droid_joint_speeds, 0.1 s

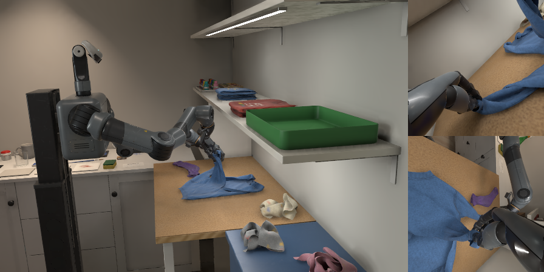R joints 62 23 -52 88 64 -75 -68, 623 78 989, 59 -4 -80, -46 80 -38, 0, tips 18 54 120, 25 68 124, 6 64 124, -14 63 121. L joints 15 27 -2 89 42 -50 -18, 668 321 863, 28 -9 -95, -90 32 -30, 0, tips 12 -49 122, 24 -57 126, 6 -66 123, -13 -55 121. Torso joints 682. Base. Camera 320 -1634 1463, 14 97 -22, 99 -15 -4

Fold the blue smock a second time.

[-0.06, -0.01, -0.04, -0.24, -0.02, 0.19, -0.25, 1.00, 0.000, 0.000, 0.000, 0.000, 0.000, 0.000, 0.000, 0.000, 0.000, 0.000, 0.000, 0.000, 0.00, 0.00, 0.00, 0.00, 0.00, 0.00, 0.00, 1.00, 0.000, 0.000, 0.000, 0.000, 0.000, 0.000, 0.000, 0.000, 0.000, 0.000, 0.000, 0.000, 0.000, 0.000, 0.000, 0.00]
